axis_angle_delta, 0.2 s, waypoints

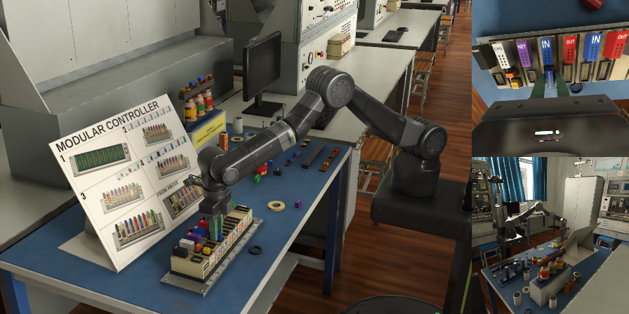R 517 524 86, 0 0 -100, 3 -100 0, 21. Base. Camera -96 1613 886, 41 -81 -41, -89 -45 -1

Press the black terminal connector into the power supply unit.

position: 0.1 -0.1 1.2; rotation: -0.05 0.05 1.00 0.8
base: 0.0 0.0 0.0
